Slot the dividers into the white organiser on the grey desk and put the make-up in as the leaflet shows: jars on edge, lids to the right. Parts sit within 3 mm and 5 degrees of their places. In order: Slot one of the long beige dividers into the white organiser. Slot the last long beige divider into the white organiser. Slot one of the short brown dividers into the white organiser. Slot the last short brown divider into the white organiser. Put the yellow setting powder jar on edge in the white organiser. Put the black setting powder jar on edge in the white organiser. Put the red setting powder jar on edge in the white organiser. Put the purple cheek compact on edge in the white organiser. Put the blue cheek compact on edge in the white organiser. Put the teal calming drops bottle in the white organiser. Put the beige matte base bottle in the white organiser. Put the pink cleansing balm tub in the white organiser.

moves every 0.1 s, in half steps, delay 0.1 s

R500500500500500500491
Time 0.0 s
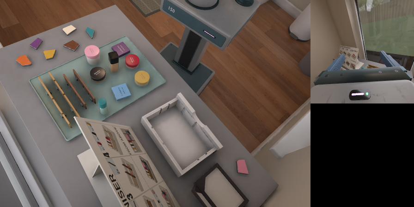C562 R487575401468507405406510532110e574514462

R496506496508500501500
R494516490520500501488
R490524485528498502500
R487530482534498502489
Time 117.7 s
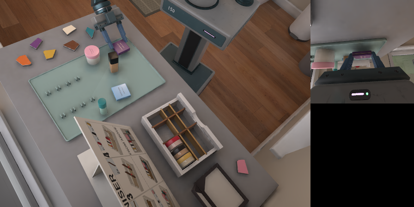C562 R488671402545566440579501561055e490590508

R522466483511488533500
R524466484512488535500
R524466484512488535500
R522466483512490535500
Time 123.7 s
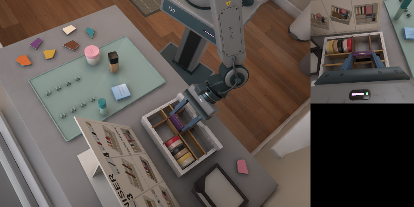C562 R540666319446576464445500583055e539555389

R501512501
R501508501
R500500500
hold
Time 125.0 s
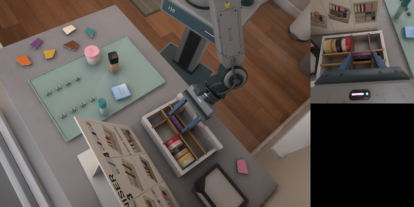C562 R540667320446577465445499583062e539556388

hold
R497472503
R491446511497500500500
R469442535496502498500
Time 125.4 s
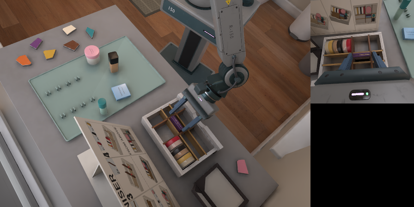C562 R540664320446576465445500583061e539554389

R450456558496502496508
R439472570495504497500e473452566
R436484575493506501505e477462558
R433492575494508505500e483470547
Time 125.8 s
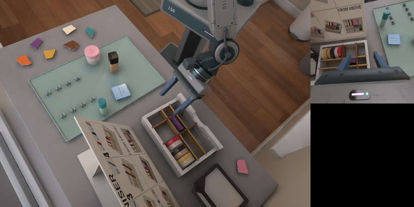C562 R529655333447576463447504585074e536542402

R431498576494510511500e484480536
R435512571493510517500
R441526563491510524500
R449538551490510528500
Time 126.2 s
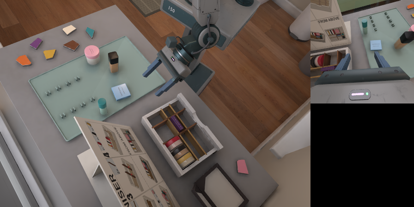C562 R515656348437568462452504588074e532538410

R458542543491508529500
R468536533493506525500
R477526523496504520500
R488514513496502511500
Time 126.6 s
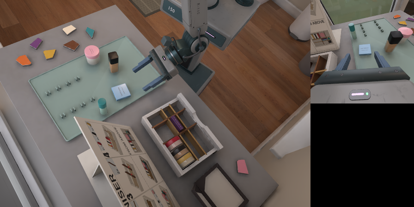C562 R506664357424552462456501590074e527549400

R497504505498502504500
hold
hold
R484520490
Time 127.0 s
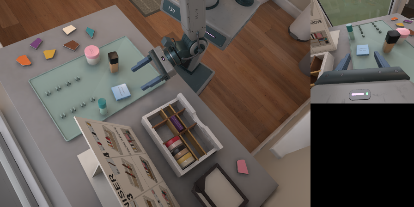C562 R505665358422549462457500590074e527553397

R468540485501500499500
R467544484
R474534488e478534490
R478530490e478532493
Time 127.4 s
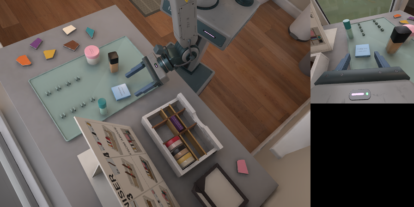C562 R500672355422550463457500590074e523559395

R478528490
R488518495
hold
hold
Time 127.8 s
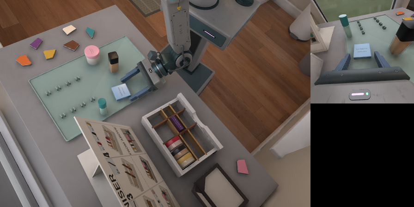C562 R496677354422550463457500590074e520564394

R500500500500500500460
R500500500500500500460
R500500500500500500460
R500500500500500500490
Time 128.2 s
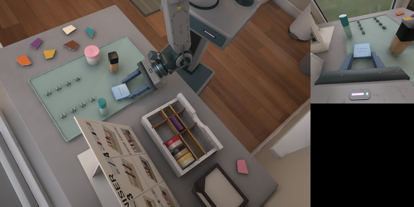C562 R496677354422550463457500590055e520564394

R500500500500500500490
R500500500500500500490
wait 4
R500470500
R503444500497504497500
R510448502489510488500
R517468501483518481500
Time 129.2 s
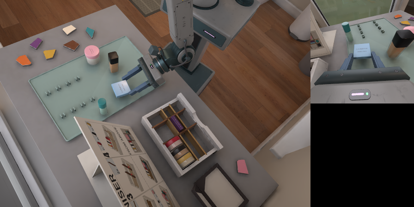C562 R497670354422551463459503591055e521558396

R517478501482522476500
R520480501480522475500
R518480503479522476500
R518480500479522476500e492478531
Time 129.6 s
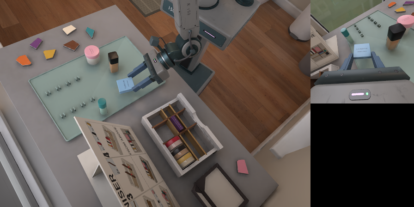C562 R501665354427560467476522595055e522551403

R518480500479522476500
R518480500479522476500
R521478500480522475500
R521478500482522476500
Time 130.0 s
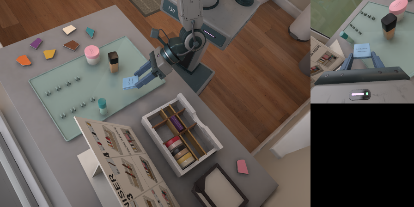C562 R505661354433567470498539592055e521546409

R518480500480520478500
R518480500479520476500
R520478501480522475500
R521478500480522475500
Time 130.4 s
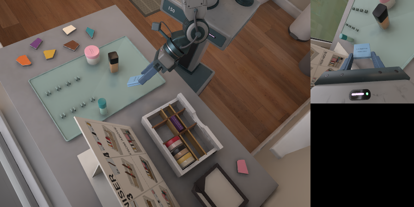C562 R510656354440574469521551583055e522540416

R520480498479522476500
R520480498479522476500e498484531
R523482496482522476500e497488527
R523484493482522476500
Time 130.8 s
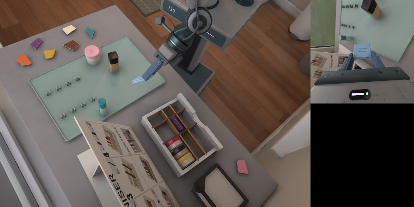C562 R514651354449579467544557569055e522536423

R523490487481526479500
R525496486483528481500
R528498481484528482500
R528500481484530482500
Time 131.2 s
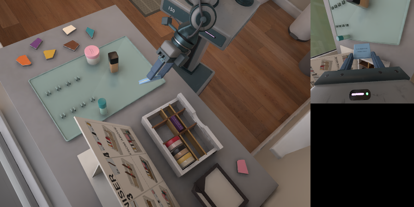C562 R520650351455582466565557551055e522535425

R528500481483532483500
R530500479484530485500
R530500479485530484500
R527500479485532484500
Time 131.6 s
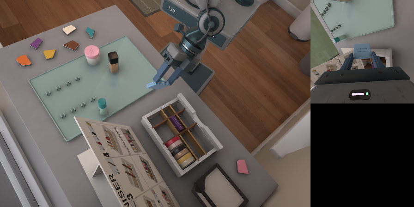C562 R526650346457584466581552527055e522537421

R527500479484532485500e496514480
R530500479484532485500
R528500481485532484500
R527500479487532485500
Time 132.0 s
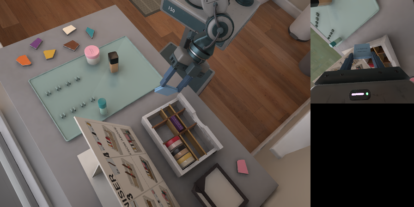C562 R532650342459585467590544499055e522540417

R527500479485530486500
R525500478484530485500
R521496476484532485500
R516494475487534488500
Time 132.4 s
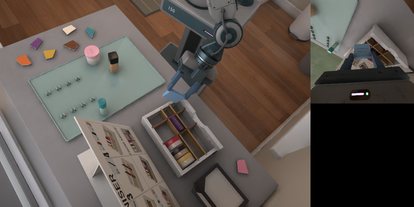C562 R538650337460586467591532473055e523542412

R513494472487534488500e503514479
R510494472487534488500e501516480
R509492474487534488500e504512480
R510492472487534488500e507512481
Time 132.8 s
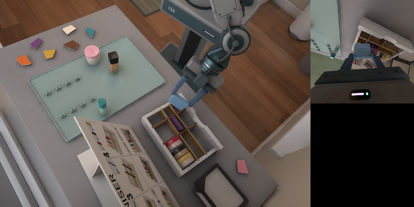C562 R540648331459586469583520447055e524545408

R509492471486534491500e508512479
R509492471486534491500
R509492471487532488500
R509498474487532488500
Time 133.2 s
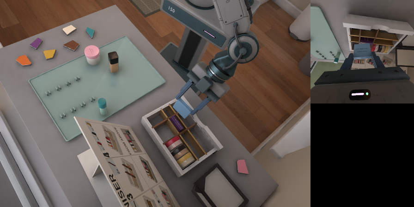C562 R542647325458586471567508426055e526547403

R505516482491522492500
R502530490495512497500
R502522496
R500508500
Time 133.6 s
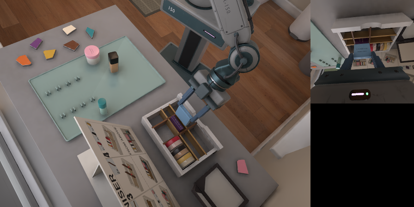C562 R543651321458587472556500417055e527550399

hold
hold
hold
R501500501
R504502502
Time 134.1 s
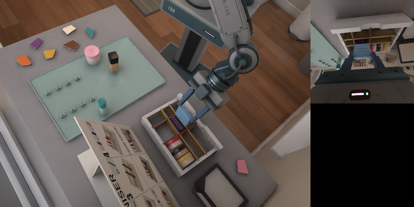C562 R543651321458587472556500417055e527551399

R504506502
R501510501
R500512500
R500512500
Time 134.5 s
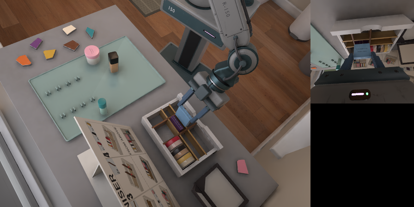C562 R544653322458586472556500417055e527551398

R499510499
R496508498
R495508497
R496510498
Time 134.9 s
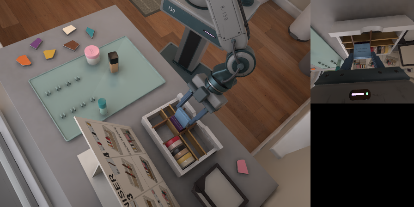C562 R543655321458587472556500417055e527553397

R500510500
R500510500e495510494
R500510500e495512494
R499512501
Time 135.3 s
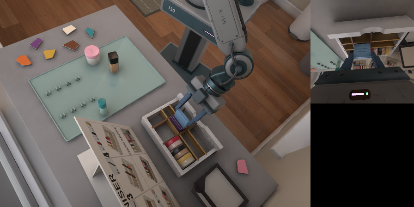C562 R543657321458586472556500417055e527554396

R500512500
R500510500
R500510500
R500510500
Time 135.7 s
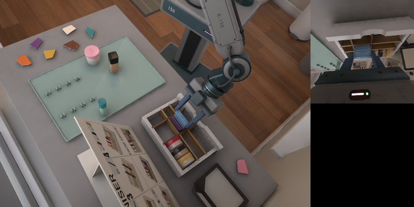C562 R543660321458587472556500417055e526556395

R500510500
R500512500
R499512501
R499512501
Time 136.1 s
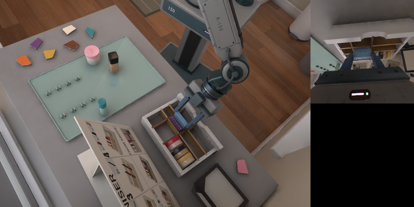C562 R543663321459587472556500417055e526557394

R500510500
R500510500
R500510500
R500510500
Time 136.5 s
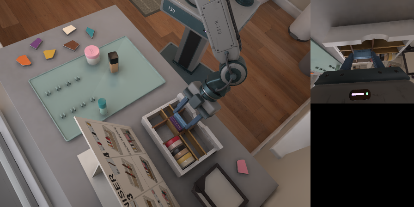C562 R543665321458587472556500417055e526559393

R500510500
R500510500
hold
hold
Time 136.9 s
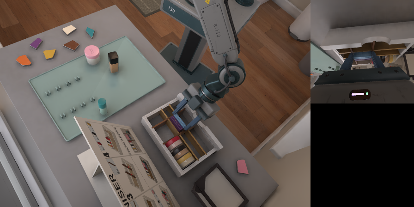C562 R543667321458587472556500417055e526560392

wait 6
R500500500500500500514
R500500500500500500506
hold
hold
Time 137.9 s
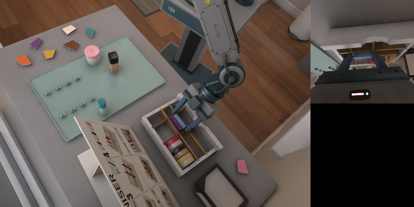C562 R543667321458587472556500417061e526560392

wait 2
R491474502501498499500
R476450506500496497500
R444454512499490490500
R415472516501486486491e436478573
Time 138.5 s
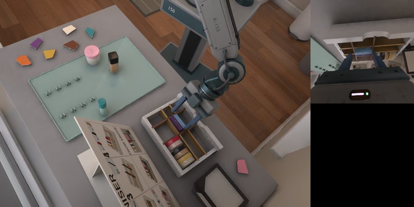C562 R541662321460587471557500418061e525556395

R398480518502484487500e432490574
R397480516502484493483e440494569
R398480518502486496500
R397484519504486499500
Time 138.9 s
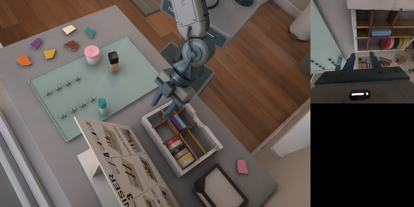C562 R521656325471590468566495425044e512553411

R394484519504486502500
R395482518505486503500e459514550
R397482519507486502500e456520547
R402484519508486501500e460522543
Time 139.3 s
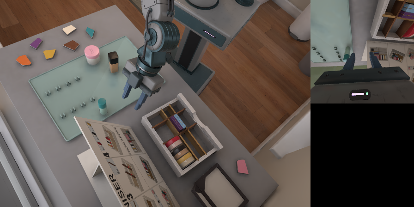C562 R498653329474591468574497432044e503554422

R420486515506488500500
R441490512503490500500
R468494507
hold
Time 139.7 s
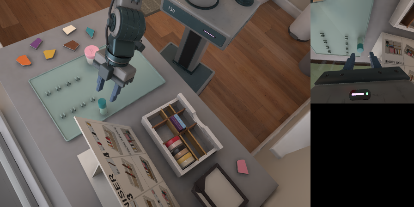C562 R481650332477593470580500439044e496558430

R500500500
hold
R499504499
R498524494
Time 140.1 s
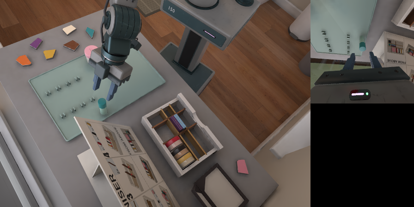C562 R479649333477593470580500440044e495558430

R495544488503500500500
R495548488
R496542490e490530485
R495536494
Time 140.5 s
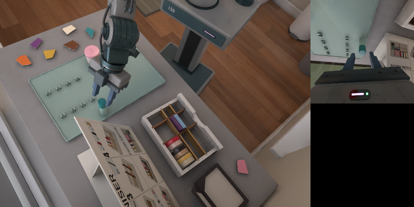C562 R479657331477593471580501440044e494563426

R495534494
R498520494
hold
hold
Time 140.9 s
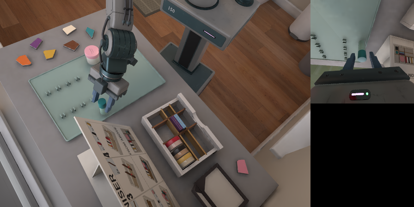C562 R478664329477593471580501440044e493567424

R499500501500500500460
R500500500500500500460
R500500500499500499461
hold
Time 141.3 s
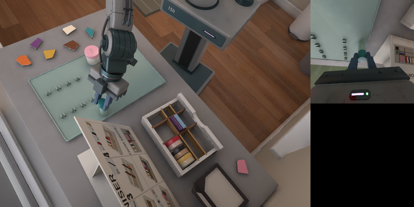C562 R478664329477593471580501440025e493567424

hold
hold
R501470501
R506442500
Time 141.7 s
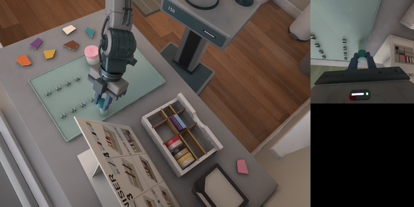C562 R478663329478593471580500440025e493568424

R530438500500496500500
R558454499500494500500e518464508
R582468499499494501500e523464501
R596480500497492500500
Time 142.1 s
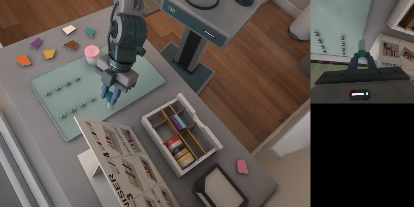C562 R486652329478593469582500442025e496560426

R605486498499490499500
R605486498501490499500
R603486499501488499500e531476484
R605486501501488499500e528480483
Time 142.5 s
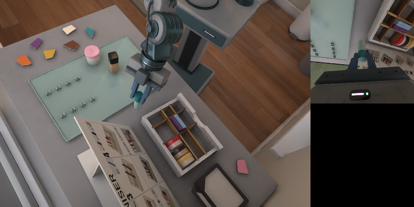C562 R509648329481593467585499448025e503552424

R603486499501488499500e531480478
R598490499501490501500e531482475
R569510500501492501500e522496473
R535528501
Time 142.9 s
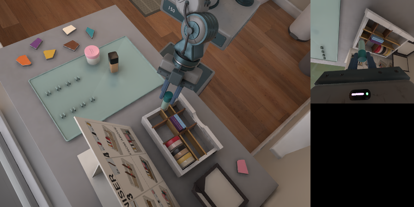C562 R530646329483593466590500455025e510548420

R513524499
hold
R501500501500498500500
hold
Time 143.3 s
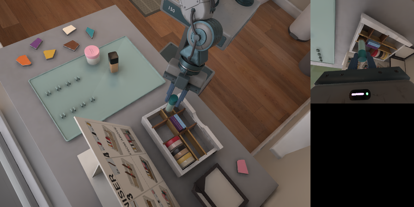C562 R533650329483593467590501456025e511549416

hold
hold
R501502499500502500500
R501506499501504499500
R501508499
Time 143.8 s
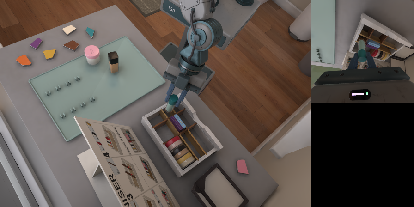C562 R533650329483593467590500456025e511549416

R500510500
R500510500
R500510500
R500510500
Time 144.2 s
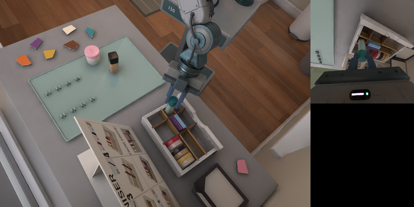C562 R533653329484593468590500455025e511550415

R500510500
R500512500
R500512500
R501510501
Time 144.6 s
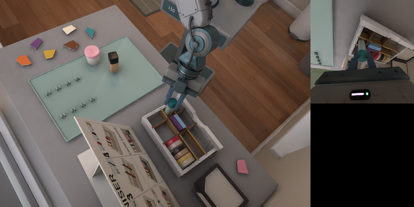C562 R533655329483593468590500455025e511551414

R501510501
R500510500
R499512501
R499512501
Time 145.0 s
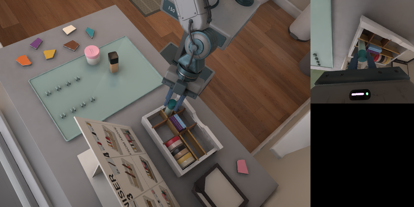C562 R533658329483593468590500455025e511552412

R500510500
R500510500
R500510500
R500510500e493510498
